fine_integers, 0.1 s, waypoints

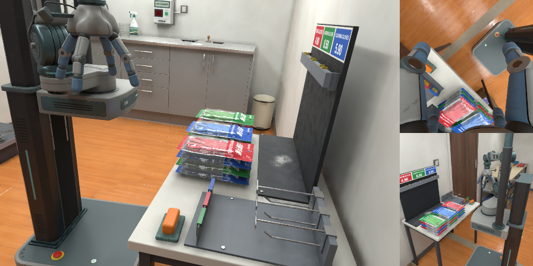R 221 -318 334, 0 0 -100, 0 100 0, 160, tips 0 -93 158, 93 0 158, 0 93 158, -93 0 158. Base. Camera 544 -972 489, -9 92 -38, 99 12 7
22142,-31755,33396,6,-31393,2,16040,0,-9328,15755,9313,0,15762,0,9311,15762,-9313,0,15762,0,0,0

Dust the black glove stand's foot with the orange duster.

22010,-31768,33386,1,-31417,-1,16040,0,-9326,15756,9309,0,15763,0,9309,15763,-9309,0,15763,525,4,178
